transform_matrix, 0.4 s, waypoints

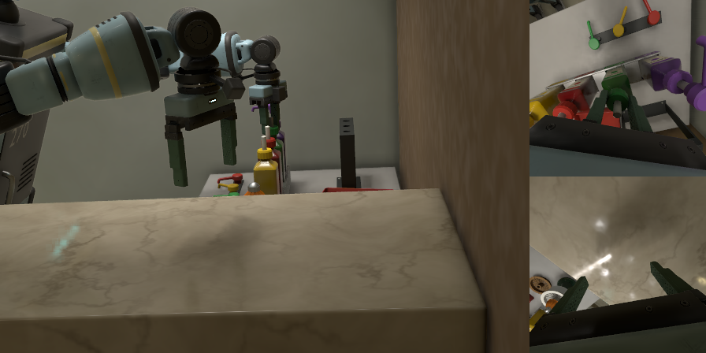R 551 -420 358, 0 1 -100, -50 -86 0, 110. L 569 493 196, 0 0 -100, 50 86 0, 35. Base. Camera 769 -1621 705, -10 95 -29, 99 9 -7
right matrix: 0.864 -0.503 -0.003 0.551 -0.503 -0.864 0.007 -0.420 -0.006 -0.004 -1.000 0.358; gripper: 0.110
left matrix: -0.864 0.503 0.002 0.569 0.503 0.864 -0.004 0.493 -0.003 -0.003 -1.000 0.196; gripper: 0.035
base: 0.000 0.000 0.000

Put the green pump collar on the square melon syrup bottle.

right matrix: 0.864 -0.503 -0.003 0.551 -0.503 -0.864 0.006 -0.420 -0.006 -0.004 -1.000 0.358
left matrix: -0.153 0.988 0.000 0.569 0.988 0.153 0.000 0.493 0.000 0.000 -1.000 0.194; gripper: 0.032
